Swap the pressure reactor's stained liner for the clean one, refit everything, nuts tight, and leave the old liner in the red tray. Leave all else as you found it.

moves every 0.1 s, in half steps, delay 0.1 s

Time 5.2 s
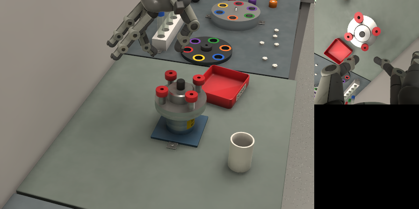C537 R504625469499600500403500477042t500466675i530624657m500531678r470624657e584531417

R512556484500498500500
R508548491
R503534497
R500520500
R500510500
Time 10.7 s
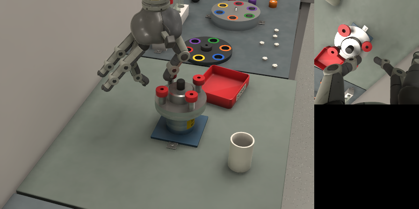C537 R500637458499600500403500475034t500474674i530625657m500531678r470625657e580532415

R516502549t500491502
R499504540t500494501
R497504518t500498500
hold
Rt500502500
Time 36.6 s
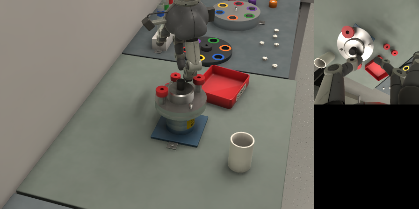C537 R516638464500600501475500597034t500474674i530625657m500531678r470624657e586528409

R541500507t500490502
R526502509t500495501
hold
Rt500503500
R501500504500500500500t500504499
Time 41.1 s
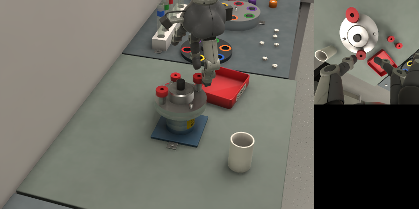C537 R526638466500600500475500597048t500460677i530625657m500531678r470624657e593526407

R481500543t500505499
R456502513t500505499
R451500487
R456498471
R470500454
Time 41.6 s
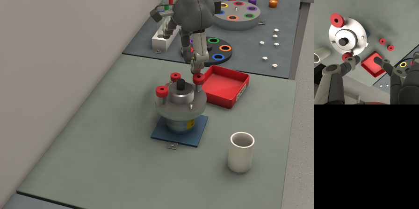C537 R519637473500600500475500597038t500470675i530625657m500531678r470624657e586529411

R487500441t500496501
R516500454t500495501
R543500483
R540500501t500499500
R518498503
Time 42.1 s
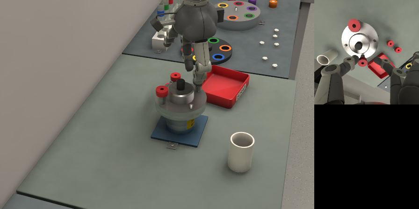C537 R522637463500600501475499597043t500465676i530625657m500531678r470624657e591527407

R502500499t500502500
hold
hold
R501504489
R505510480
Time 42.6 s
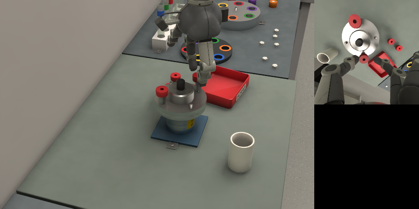C537 R523637463500600500475500597042t500466676i530625657m500531678r470624657e592526407

R504506484
R503502495
hold
hold
R500500500t500505500m500496500
R500502500m500495500
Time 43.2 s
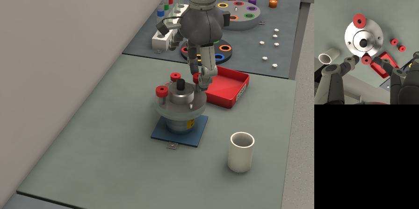C537 R523639460500600500475500597041t500467676i530625657m500531678r470624657e593526406

Rt500506500
Rt500506500m500495500
Rt500506500m500495500
Rt500505500m500495500
Rt500502499m500497499
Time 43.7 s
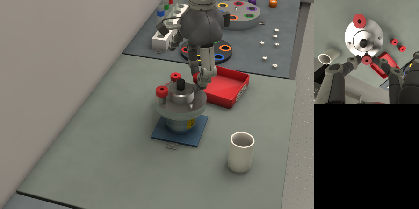C537 R523639460500600500475500597027t500474676i530625657m500524678r470624657e593526406

Rt500507497i500495504m500489496r500496504
R500498500t500512495i500493506m500481493r500493506
R500482500t500514495i500493506m500479492r500493506
R496462499500498500500t500514495i500492506m500478492r500492506
R483448499500496500500i500492506r500492506
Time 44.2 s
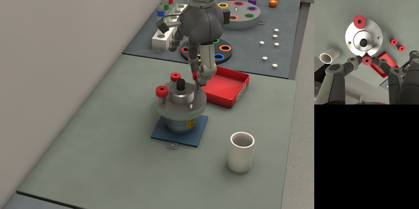C537 R523636460500600500475500597024t500476675i530618663m500523678r470618663e594525405

R462446498500494500500i500492505m500479492r500492506
R434460496500492500500i500492505r500492505
R413478494499492498500i500492505r500493504
R402500493499492498500i500492505r500495503
R403518495500492500500i500492505r500494503
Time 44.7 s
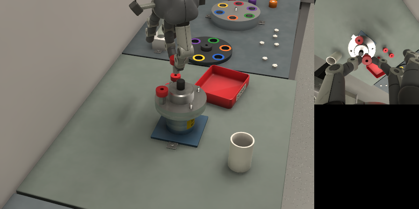C537 R507626459500600500469500595024t500476675i530606671m500523678r470605671e588528406

R415540495501492502500i500492504r500494503
R428562496501492502500
R445580497501492502500i500496502r500495502
R460590499501492502500
R477592500501492502500i500498501r500496502
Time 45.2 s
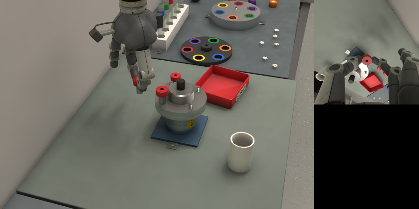C537 R486641458501600500461500592024t500476675i530596676m500523678r470598675e568538411

R489590499501494502500
R498578501501494502500
R500564500501494502500
R500544500
R502528499
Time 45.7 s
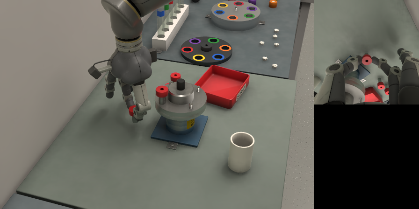C537 R484663458501600500455500590024t500476675i530595676m500523678r470595676e559546414

R502512501501500502500
R501504502
hold
hold
hold
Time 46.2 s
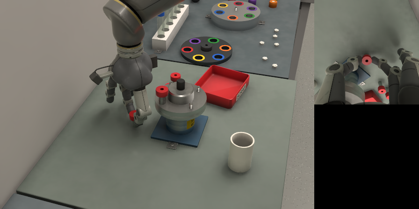C537 R484665458500600500455500590024t500476675i530595676m500523678r470595676e558547415

Rt500507498m500489497
Rt500500499m500499500
Rt500498500m500501500
Rt500497500m500502500
Rt500497500m500503500
Rt500493500i500509496m500507500r500508496
Ri500517491m500506500r500517491
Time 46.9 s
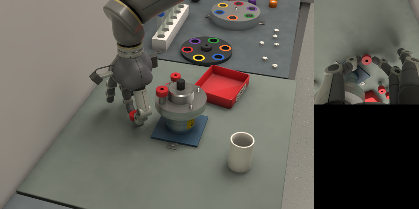C537 R484665458500600500455500590030t500473675i530595676m500526678r470595676e558547415

R500498500i500521487r500522486
R500480500i500518487r500519487
R500456500i500512491r500512490
R501432498i500508493r500507494
R503416497r500503497
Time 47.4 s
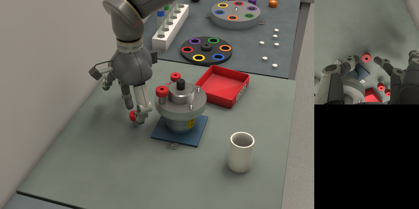C537 R484661458500600500456500590041t500467675i530620661m500531678r470621660e559545414

R513408494i500502498r500503497
R522408490i500503497
R536418481500494500500i500503497
R551436475499486498500i500505496r500503497
R557458473499482498500i500505496r500503497
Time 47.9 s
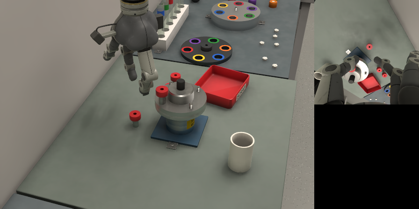C537 R489637455499600501454499589042t500467675i530620661m500531678r470618662e571536409

R551478475499480498500r500503497
R538504481499480498500i500503497r500504497
R521528488499484498500
R509538495499490498500
R502536501r500505496
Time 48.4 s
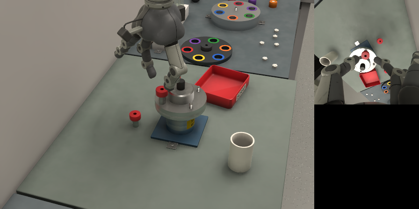C537 R501634449500600501438499579042t500467675i530624657m500531678r470619662e582530406

R498522521r500505496
R493506548r500504496
R491500563
R486500567t500504500r500503497
R468506534t500509499
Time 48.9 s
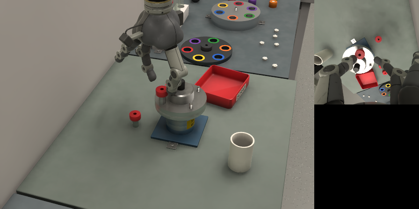C537 R500638459501600500438500578049t500459676i530625657m500531678r470621660e577533411

R455508488t500508499
R462500461t500503500r500504496
R474500453
R493502446t500493502
R509504439t500490502r500503498
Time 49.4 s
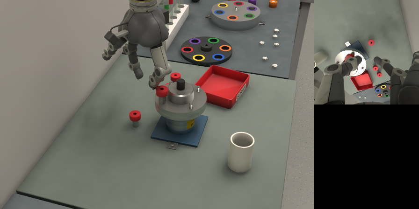C537 R492638457500600501437500578034t500475674i530625657m500531678r470622659e572535411

R529502463t500485504
R546500508t500485503
R534498524t500490502
R518502518
Rt500501500
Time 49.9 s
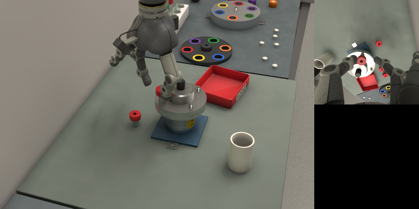C537 R498638452500600500438500578049t500460677i530625657m500531678r470624657e578532408

R501500502t500503499
Rt500505499
R504500515t500507499
R511498530t500508499
R506496548t500510498
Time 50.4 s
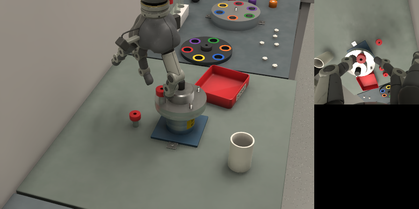C537 R499639453500600500438500578050t500458677i530625657m500531678r470625657e578532408

R490498559t500512498
R468502532t500515497
R455504488t500513498
R462500463t500504499
R477500457t500499501
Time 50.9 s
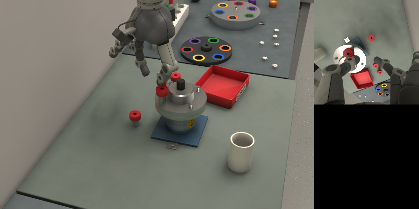C537 R495639461500600500437500578037t500471674i530625657m500532678r470625657e573535412

R491502448t500494502
R508502441t500491503
R529500464t500486504
R546500510t500485504
R540498536t500489502
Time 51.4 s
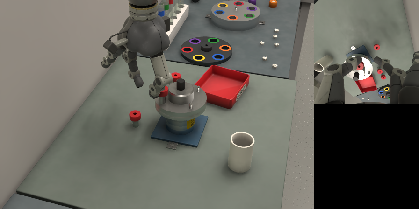C537 R494638449500600501438499578037t500472675i530625657m500531678r470625657e576533408

R528500548t500495500
R509502554500500500500t500502499
R494502558t500507499
R471502531t500511499
R455504490t500513499
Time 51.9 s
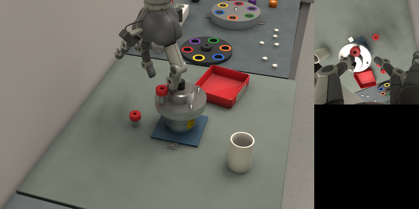C537 R500638461500600500438500578054t500455677i530625657m500531678r470625657e577533411

R457502460t500510499
R468502447t500504499
R489502441t500497501
R509502439t500492502
R530500468t500488503
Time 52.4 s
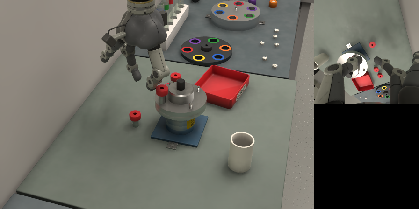C537 R491638454500600500437500578031t500478673i530625657m500532678r470625657e573535410

R546500510t500487503
R539498535t500491502
R530498548t500496501
R510500557t500502500
R492502560t500507499
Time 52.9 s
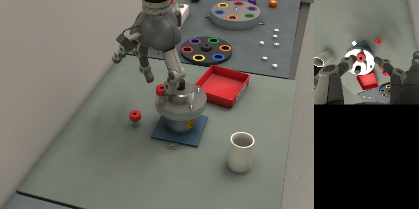C537 R500638456500600500438500578053t500456677i530625657m500531678r470625657e578532410

R470502534t500511499
R452504491t500512499
R456500463t500509499
R468500447t500504499
R491502440t500498500
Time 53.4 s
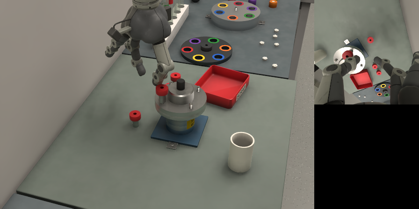C537 R493638460500600500438500578037t500471675i530625657m500531678r470625657e572535412

R512500440t500494501
R536500467t500491502
R553498503t500491502
R545498533
R531498549t500497501
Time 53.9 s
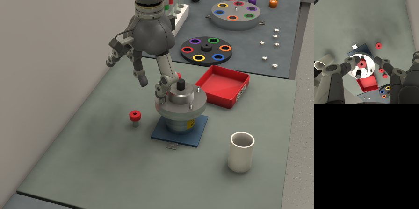C537 R498637450500600500438500578044t500465676i530625657m500531678r470625657e579531408

R506500559t500501500
R484500559t500504500
R463502529t500508499
R450502492t500508499
R460500468t500504499
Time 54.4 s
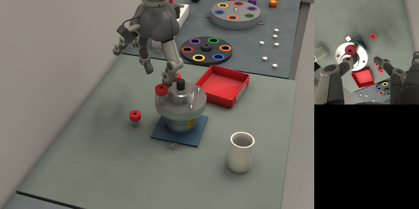C537 R497637462500600500438500578045t500463677i530625657m500532678r470625657e575534412

R475500455
R495500445t500497501
R513500442t500495501
R533498470t500494501
R548498507t500497500
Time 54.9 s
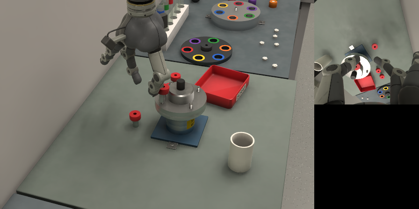C537 R493637449500600500438500578041t500467676i530625657m500531678r470625657e576532407

R536500517t500499500
hold
R500500500
Rt500501500
hold
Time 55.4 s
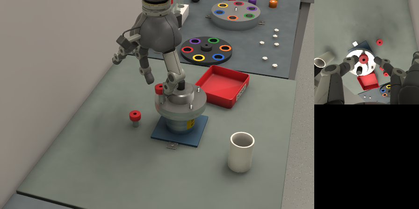C537 R499637451500600500438500578043t500465676i530625657m500532678r470625657e580531407

R505504494t500502500
R512510484
R511508487t500501500
R505502494
hold
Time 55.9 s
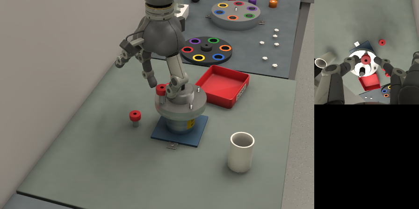C537 R501639449500600500438500578042t500466676i530625657m500532678r470625657e581530407

hold
Rt500503500m500497500
R500502500t500505500m500495500
Rt500505500m500495500
Rt500505500m500495500
Rt500505500m500495500
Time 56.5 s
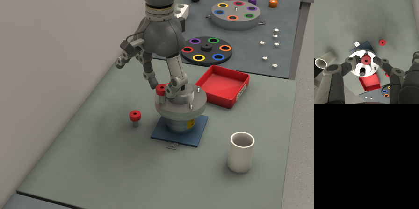C537 R501639449500600500438500578034t500470676i530625657m500527678r470625657e581530407

Rt500505500m500495500
Rt500505500m500495500
Rt500502499i500499501m500496498
R500498500t500507497i500494505m500487495r500495505
R500484500t500512495i500493506m500480492r500493506
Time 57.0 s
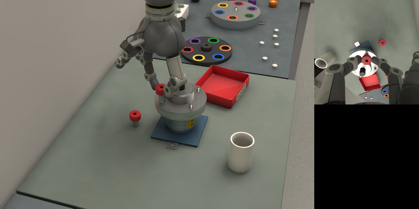C537 R501639449500600500438500578026t500474676i530625657m500523679r470625657e581530406

R498468501500504500500t500514495i500492506m500479492r500493506
R485474500500514500500t500514495i500492506m500479492r500490508
R467492501500522500500i500492506r500494505
R447520505500524500500i500492505r500495503
R433544507500524500500i500492505r500497502
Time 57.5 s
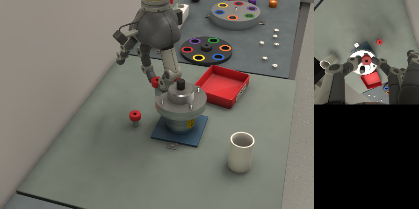C537 R497634449500600500446500584023t500475675i530613666m500522677r470612668e579531406

R425560507500524500500i500492505r500496502e421548506
R425568507500524500500i500492505r500495503
R430570503501524502500i500492505r500495503
R439572505501524502500i500493503r500495503
R457568504501522502500
